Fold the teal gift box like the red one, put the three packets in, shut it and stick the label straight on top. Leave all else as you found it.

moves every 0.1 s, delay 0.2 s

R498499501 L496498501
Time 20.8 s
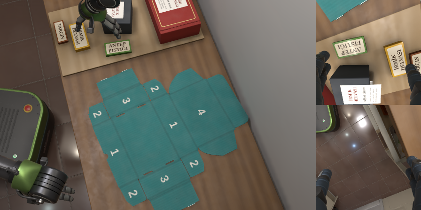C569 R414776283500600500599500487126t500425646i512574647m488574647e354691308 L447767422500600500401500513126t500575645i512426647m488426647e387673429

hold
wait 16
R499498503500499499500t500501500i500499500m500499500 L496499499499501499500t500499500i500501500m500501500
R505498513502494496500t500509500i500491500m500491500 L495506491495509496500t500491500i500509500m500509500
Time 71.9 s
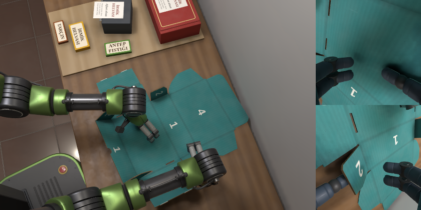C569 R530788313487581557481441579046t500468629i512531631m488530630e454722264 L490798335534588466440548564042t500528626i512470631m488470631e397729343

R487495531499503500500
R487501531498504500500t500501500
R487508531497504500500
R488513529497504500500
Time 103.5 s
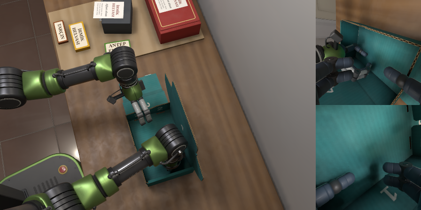C569 R510797324500588548499452588042t500471627i512530630m488530631e438730267 L487775339532566432473575560046t500532630i512470631m488470631e390732350

L508514502
L505509501t500505502
L502499500t500508504
L500490503499500500500t500510504
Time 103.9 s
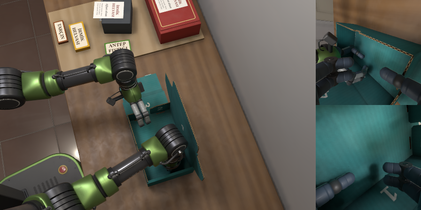C569 R510797324500588548499452588042t500471627i512530630m488530631e438730267 L487779340531566432473575561039t500525627i512470631m488470631e391731350

L496487521504499503500t500510504
L493489542510499506500
L491500557513499508500t500499500
L490513562513499508500t500497499
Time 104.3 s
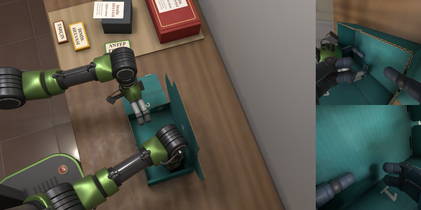C569 R510797324500588548499452588042t500471627i512530630m488530631e438731267 L487776342530568433472574562047t500534631i512470631m488470631e391731351

L492523562513500506500
L494529561512500505500t500498499
L497533559512502504500
L499534556511502504500
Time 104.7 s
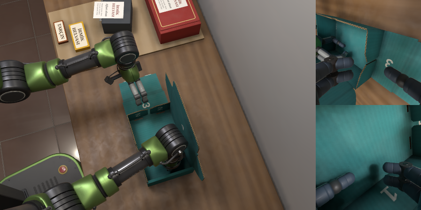C569 R510797324500588548499452588042t500471627i512530630m488530631e438730267 L483779363525579445466561572047t500533630i512470631m488470631e394729355

L500532546509503503500
L501527534506502502500
L501517519
Rt500478507
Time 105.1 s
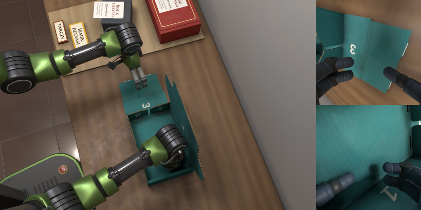C569 R510797324500588548499452588042t500471627i512530630m488530631e438730267 L482790382520587454465550579046t500532630i512470631m488470631e399726361

L501502502
hold
hold
L502507496
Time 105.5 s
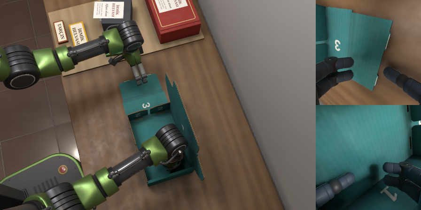C569 R510797324500588548499452588042t500471627i512530630m488530631e438730267 L482795388519588456466547581046t500532630i512470631m488470631e400724363

L504512493
L504513491
L505508491
L504505490
L504503489
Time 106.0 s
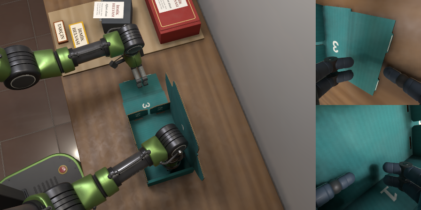C569 R510797324500588548499452588042t500471627i512530630m488530631e438730267 L483797386519588456465547581046t500532630i512470631m488470631e401724363

L503498491
L502493492t500501501
L502489493
L502484492t500497500
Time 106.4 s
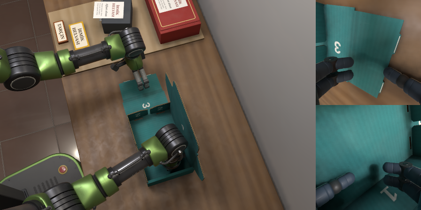C569 R510797325500588548499452588042t500471627i512530630m488530631e438730267 L484797384519589457465547581046t500533629i512470631m488470631e401724362

L503481490t500495500
L504480487t500493499
L505481484t500492498
L506483481t500490498
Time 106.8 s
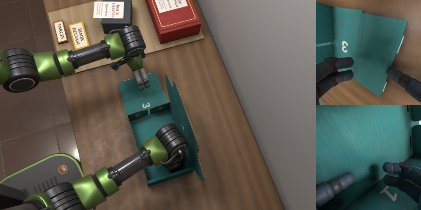C569 R510797324500588548499452588042t500471627i512530630m488530631e438730267 L484792382519589457465547581051t500537631i512470631m488470631e400725361

L507486478t500489498
L507489475t500488498
Rt500479507 L508494473t500488498
L508498475
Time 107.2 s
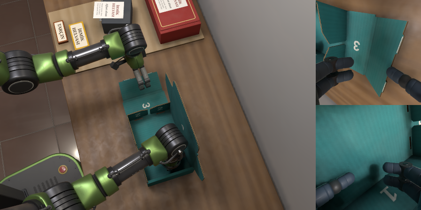C569 R510797325500588548499452588043t500470627i512530630m488530631e438730267 L485785379519589458465546582050t500536630i512470631m488470631e400725359

L503499490
L498499509t500502503
L492504528493500497500t500505504
L488511539487500494500t500506503
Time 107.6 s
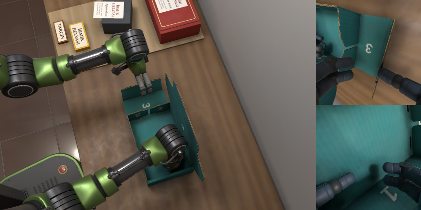C569 R510798324500588548499452588042t500471627i512530630m488530631e438730267 L487782372518589458465546582036t500522626i512470631m488470631e401725357

L487524542481500492500t500506501
L488533538479500491500
L492527525485500493500t500503500
Rt500477507 L497514512
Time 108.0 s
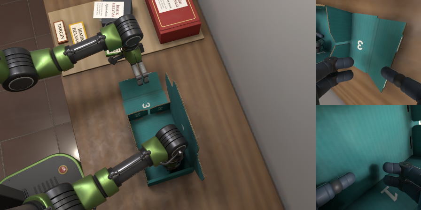C569 R510798324500588548499452588042t500472627i512530630m488530631e438730267 L484785383523581447468558575042t500529630i512470631m488470631e399725364

hold
L501501500500499500500
hold
L501501500
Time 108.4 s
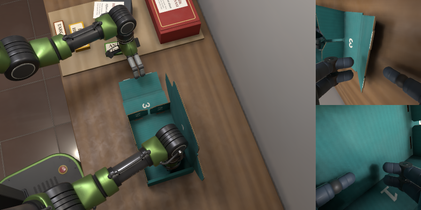C569 R510798324500588548499452588042t500471627i512530630m488530631e438730267 L482791389527572436472570566045t500532630i512470631m488470631e399723370

L502502498t500496500i500504500m500504500
Rt500477507 L504506492t500488500i500512500m500512500
L506512485t500495500i500503500m500503500
L507514479t500494497i500505498m500505498
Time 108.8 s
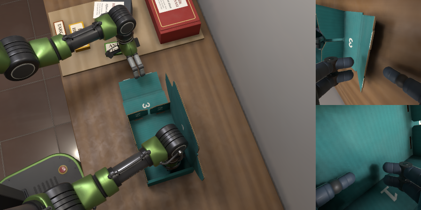C569 R510798324500588548499452588042t500471627i512530630m488530631e438730267 L482791389528572436472570566044t500531630i512470631m488470631e399723370

L508513475t500497500i500504500m500504500
L508510476t500495498i500504499m500504499
L507506478t500489495i500508497m500508497
L506494484496500499500t500499500i500501500m500501500
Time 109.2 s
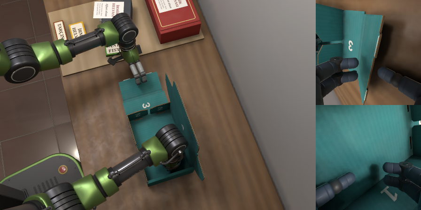C569 R510798324500588548499452588042t500471627i512530630m488530631e438730267 L484795383528572436472569566027t500522628i512478630m488478630e400723368

Rt500476507 L505481488493500497500t500495498i500505498m500505498
L505469488490501496500t500492496i500508497m500508497
L505463485489501495500t500493497i500506498m500506498
L507461481489500495500t500506505i500496503m500497503
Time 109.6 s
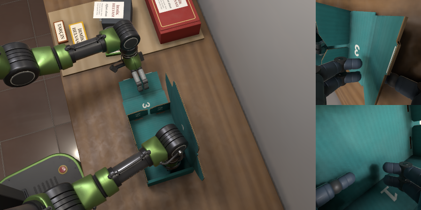C569 R510798324500588548499452588042t500471627i512530630m488530631e438730267 L486794377529569434472572564017t500517627i512483629m488483629e399724366

L508463477490500496500t500510507i500494504m500494504
L508468474492500497500t500510506
L509473474t500506503
L508481476497500499500t500503501
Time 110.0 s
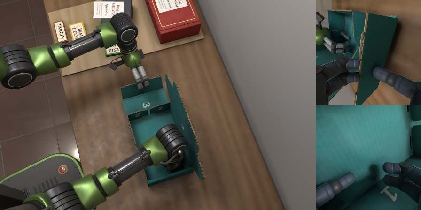C569 R510798324500588548499452588042t500471627i512530630m488530631e438730267 L487781371532559426477581554017t500518629i512484630m488484630e397726365

L507487479t500501501
L505494485
L503500493t500499500m500502498
L498510507501500502500t500498500i500501499
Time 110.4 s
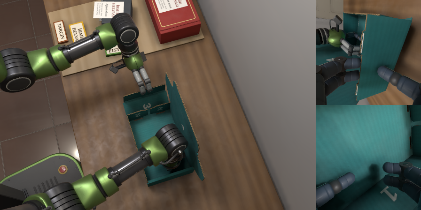C569 R510797324500588548499452588042t500471627i512530630m488530631e438730267 L490772363533555424478583551025t500523631i512482631m488480632e397727362

L494519520505500503500t500498500m500503497
L491527530511500505500t500499499m500503498
L490529534516500507500t500497498i500503499m500503499
L491516532516500507500t500498499i500501500m500500501
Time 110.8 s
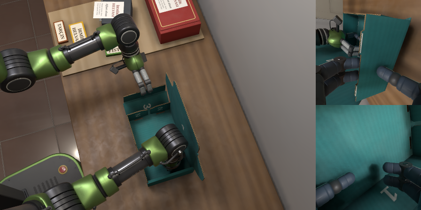C569 R510797324500588548499452588042t500471627i512530630m488530631e438730267 L489773364532557425478582553024t500522630i512482631m488480631e397726362

L493497529514500506500i500499500m500500501
L493480527i500499500
L493472525504500502500
L495479518
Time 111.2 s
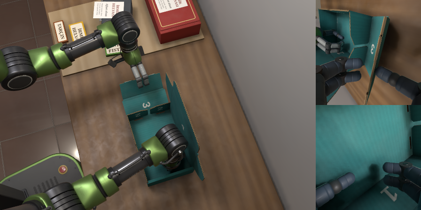C569 R510797324500588548499452588042t500471627i512530630m488530631e438730267 L486780376528572436472570566020t500519629i512483630m488482631e398726364

L498489509
hold
hold
hold
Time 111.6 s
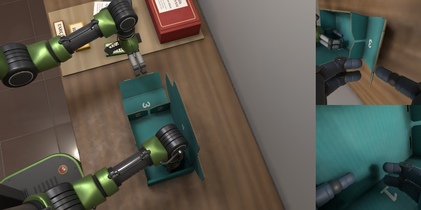C569 R510797324500588548499452588042t500471627i512530630m488530631e438730267 L484772383527574438471567568020t500519629i512482630m488482631e398725366

L489515508496497495500t500504500i500495500m500496500
L478530516492495490500t500506500i500494500m500494500
L471546518489495485500
L476550512489497484500
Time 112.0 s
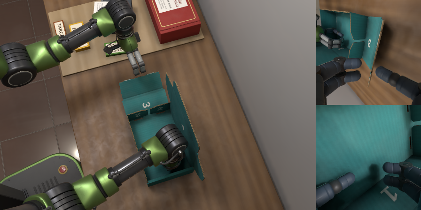C569 R510798324500588548499452588042t500471627i512530630m488530631e438730267 L483773383528573438472568567022t500520629i512481630m488481631e397725366

L488543496492498488500
L500531481
L508519470
L510512467
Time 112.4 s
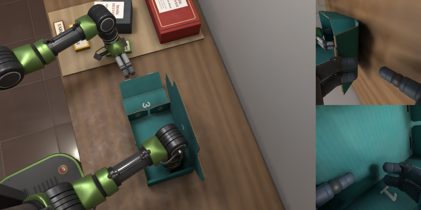C569 R510797325500588548499452588042t500471627i512530630m488530631e438730267 L475789387543558430482581556032t500525629i512476630m488476631e386731366

L511507469499500500500
L510504472497500499500
L509502475493500498500
Rt500477507 L508501475489500497500
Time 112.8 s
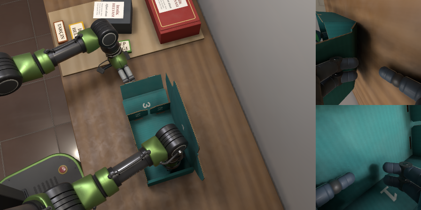C569 R510797324500588548499452588042t500471627i512530630m488530631e438730267 L478793376543557430483581555032t500525629i512477630m488476631e384732362

L509499472485500496500i500499501
L509498470484500495500
L508494473485500496500
L506490479487500496500t500499500
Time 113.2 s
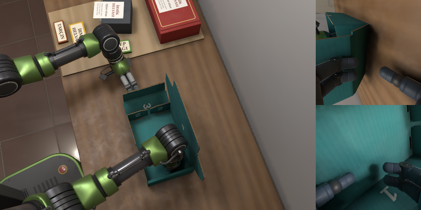C569 R510797325500588548499452588042t500471627i512530630m488530631e438730267 L480791368545548425486587547033t500526629i512476631m488476631e385732361

L506486482
L506483484t500499501
L507483483500500500500i500498501
L507486480504500502500t500501500i500497501
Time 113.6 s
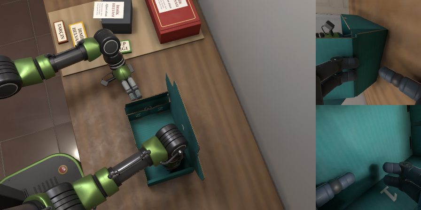C569 R510797324500588548499452588042t500471627i512530630m488530631e438730267 L482788362547537420489592537031t500525629i512477630m488476631e384733360

L507490479508500503500t500501500
L507493479512500504500
L507496480516500505500
L507499482519500506500
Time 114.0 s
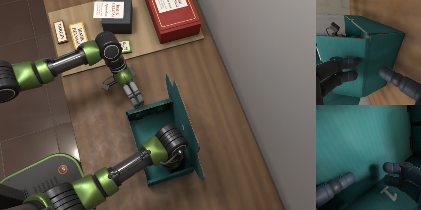C569 R510797324500588548499452588042t500471627i512530630m488530631e438730267 L484782355546542422487590541032t500525630i512476630m488476631e383734357

L506504485524500507500
L505507488528499508500
L504509491531498507500
L503510494531496506500
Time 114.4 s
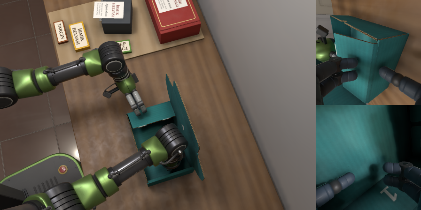C569 R510797324500588548499452588042t500471627i512530630m488530631e438730267 L486782349542563435481576562033t500525630i512476630m488476631e383734352

L502512496531496504500
Rt500478507 L502513496531496503500
L502514497529496500500
L502516498527496498500t500499499i500501501
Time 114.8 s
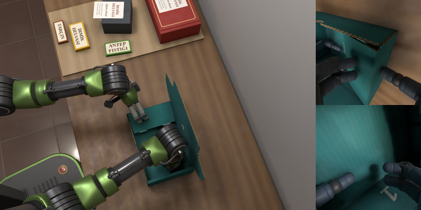C569 R510797324500588548499452588042t500471627i512530630m488530631e438730267 L486786348540584464474548584033t500525630i512474631m488476631e384735346

L501518499525497496500
L501519499522498495500i500502501
L501518500519498495500i500503500
L501516500515499495500
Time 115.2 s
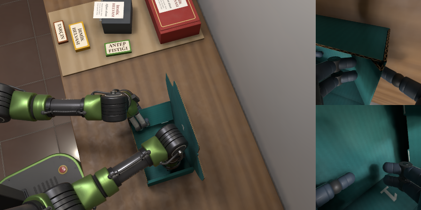C569 R510797324500588548499452588042t500471627i512530630m488530631e438730267 L487790348543590494471520594033t500525629i512474631m488476631e383735341

L501512500510500497500i500503499
Lt500499500
L501504500502500500500
hold
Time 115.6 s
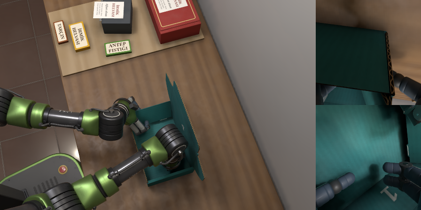C569 R510797324500588548499452588042t500471627i512530630m488530631e438730267 L487794348548587509471506595033t500525629i512476631m488476631e381735338

Lt500499501
Lt500500501m500504500
L501502502i500501500m500505500
L501502503m500505500
L500502504m500505500
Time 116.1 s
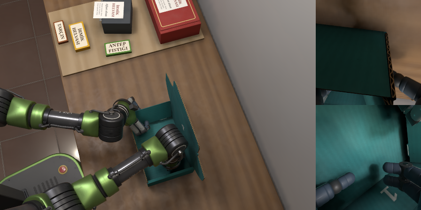C569 R510797324500588548499452588042t500471627i512530630m488530631e438730267 L487795348548587510471505596032t500526630i512476631m488477631e381735338

L500502504m500505500
Rt500477507 L500502505t500495498i500503499m500503499
L500502505t500488494i500509496m500508496
L500502506t500482489i500514493m500514492
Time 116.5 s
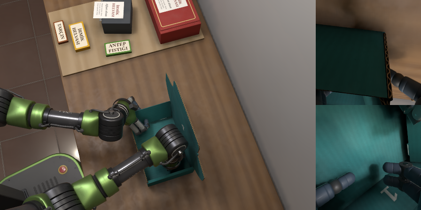C569 R510798324500588548499452588042t500471627i512530630m488530631e438730267 L487795349548587510471505596030t500526630i512476631m488481631e381736338

L500501506t500484490i500515492m500515491
Lt500486492i500515494m500516492
Lt500488494m500515493
L500498501i500512496m500515493
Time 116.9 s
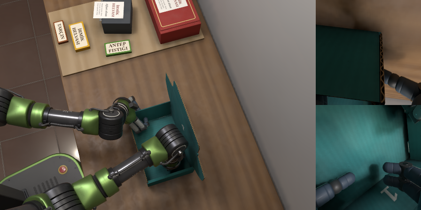C569 R510798324500588548499452588042t500471627i512530630m488530631e438730267 L487796350548587510471505596017t500516625i512481629m488484630e381736339

L500498501t500488494m500515492
Li500512495m500516492
hold
hold
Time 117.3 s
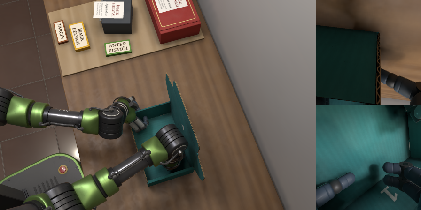C569 R510798324500588548499452588042t500471627i512530630m488530631e438730267 L486796351548587510471505596012t500514626i512485629m488486630e380736339

Lt500487493i500512493m500516490
hold
R498508500
R498498500t500476507
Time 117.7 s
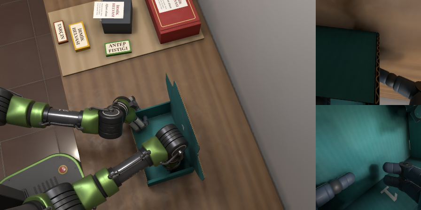C569 R510798324500588548499452588042t500471627i512530630m488530631e438730267 L486796351548587510471505596010t500513626i512486630m488487631e380736339

R495483509505497498500
R490470522507494496500
R485460538512490492500t500487502
R483454551517488489500t500505498
